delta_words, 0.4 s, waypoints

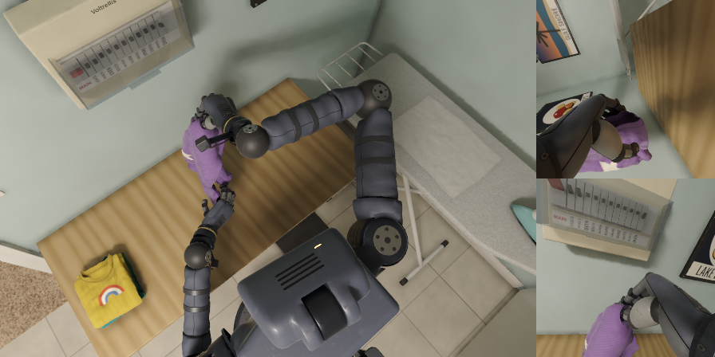R -171 794 492, -52 83 21, -25 -39 89, 0, tips 15 37 125, 21 51 126, 3 46 124, -13 47 122, -28 49 110. L -168 1092 384, -37 44 82, -89 8 -44, 51, tips 15 -14 124, 21 -80 125, 4 -80 125, -13 -81 122, -27 -83 109. Base. Camera 1266, 0 92 38, 100 0 0

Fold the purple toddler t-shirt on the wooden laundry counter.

R up 1 near 1t505535483i498479490m502493496l500501500 L up 1 near 1 open 1t500500500i500500500m500500500r500500500l500500500 B500500500
